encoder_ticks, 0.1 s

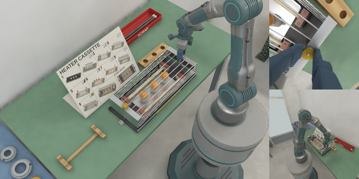R joints 13 11 130 -10 35 154, 420 -118 125, 5 -11 -99, 34 -93 12, 28. Torso joints 173. Base. Camera -171 858 1347, 41 -41 -82, -72 -69 -2
2201,2178,3522,1937,2446,3801,28,173,0,0,2048

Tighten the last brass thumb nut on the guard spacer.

2199,2185,3511,1931,2476,4002,19,173,0,0,2048
